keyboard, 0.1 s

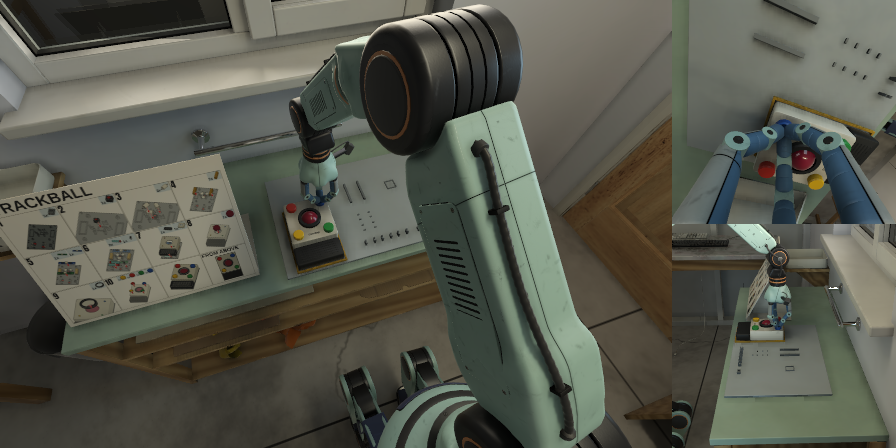R -42 622 486, 0 100 0, 13 0 -99, 1, tips 0 -8 146, 8 4 147, -7 4 146. Base. Head -17 57. Camera 698, 0 84 54, 100 0 0

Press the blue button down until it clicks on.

> a1 r1 x1
